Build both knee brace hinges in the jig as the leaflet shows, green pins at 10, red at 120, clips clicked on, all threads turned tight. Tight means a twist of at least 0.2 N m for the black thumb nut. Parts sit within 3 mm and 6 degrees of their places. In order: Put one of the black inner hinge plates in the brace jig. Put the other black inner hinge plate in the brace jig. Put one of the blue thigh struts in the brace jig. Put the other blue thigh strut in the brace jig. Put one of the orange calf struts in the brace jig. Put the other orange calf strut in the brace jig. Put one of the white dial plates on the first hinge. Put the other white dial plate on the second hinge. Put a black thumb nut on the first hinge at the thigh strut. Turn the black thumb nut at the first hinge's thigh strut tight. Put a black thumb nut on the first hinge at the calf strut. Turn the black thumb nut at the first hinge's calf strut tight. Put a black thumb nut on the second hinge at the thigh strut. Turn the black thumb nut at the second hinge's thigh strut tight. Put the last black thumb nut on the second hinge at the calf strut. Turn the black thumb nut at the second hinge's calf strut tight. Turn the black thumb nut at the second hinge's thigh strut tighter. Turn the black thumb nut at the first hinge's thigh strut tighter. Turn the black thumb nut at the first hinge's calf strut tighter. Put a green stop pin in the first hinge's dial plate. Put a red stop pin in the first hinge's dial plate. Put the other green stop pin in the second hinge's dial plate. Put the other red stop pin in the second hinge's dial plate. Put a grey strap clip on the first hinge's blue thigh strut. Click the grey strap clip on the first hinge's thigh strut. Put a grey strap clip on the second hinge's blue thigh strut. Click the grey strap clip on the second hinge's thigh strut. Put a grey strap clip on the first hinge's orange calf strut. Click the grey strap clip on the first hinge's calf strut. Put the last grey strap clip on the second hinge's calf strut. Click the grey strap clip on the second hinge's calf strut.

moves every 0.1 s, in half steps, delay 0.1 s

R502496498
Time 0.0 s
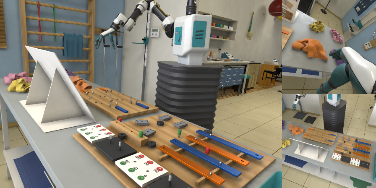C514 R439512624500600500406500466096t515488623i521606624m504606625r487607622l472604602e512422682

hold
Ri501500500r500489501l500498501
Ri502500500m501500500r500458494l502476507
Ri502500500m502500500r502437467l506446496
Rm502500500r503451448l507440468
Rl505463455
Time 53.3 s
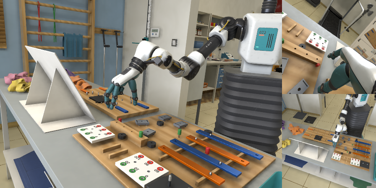C514 R488557434500600500415500447090t515494624i523597627m507600625r490540566l479539559e561527508

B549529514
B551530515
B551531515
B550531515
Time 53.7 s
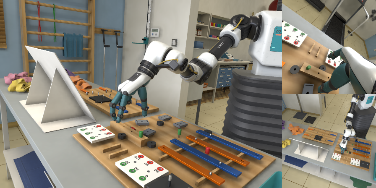C514 R497557403500600500417500444090t515494624i523597627m507600625r490540566l479539559e567526481

R503494504 B550530515
B549529514
B547528513
B543526513
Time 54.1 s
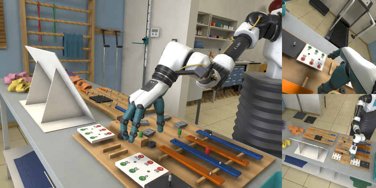C514 R508557373500600500420500440090t515494624i523597627m507600625r490540566l479539559e575526454

B539524512
B535521510
B530518509
B524514507
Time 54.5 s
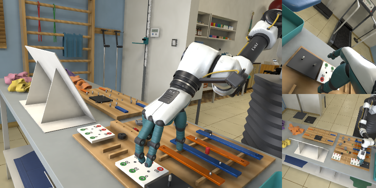C514 R517557351500600500422500438090t515494624i523597627m507600625r490540566l479539559e581527432

B518511505
B512507503
hold
hold
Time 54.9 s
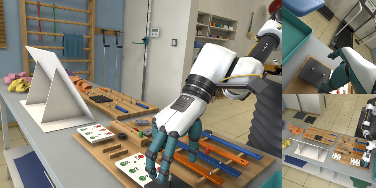C514 R521557341500600500423500437090t515494624i523597627m507600625r490540566l479539559e585527422

hold
hold
hold
R511512496
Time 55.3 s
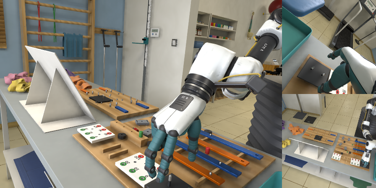C514 R521557341500600500423500437090t515494624i523597627m507600625r490540566l479539559e585526421

R515528495502498502500
R518540497
R512538498
R508536499
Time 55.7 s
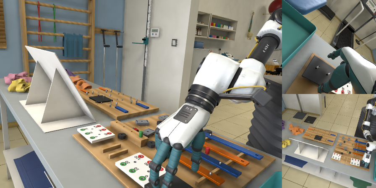C514 R523563340500600501423501436090t515494624i523597627m507600625r490540566l479539559e587528421

R504532501
R502524502
R502520502
R502508502
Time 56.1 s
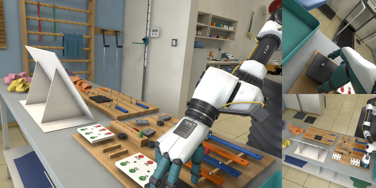C514 R524570340500600501423500436090t515494624i523597627m507600625r490540566l479539559e589530421

hold
hold
Rt500506500i500503498m500495500
R502496502i500503498
Rt500505500i500503498m500495500
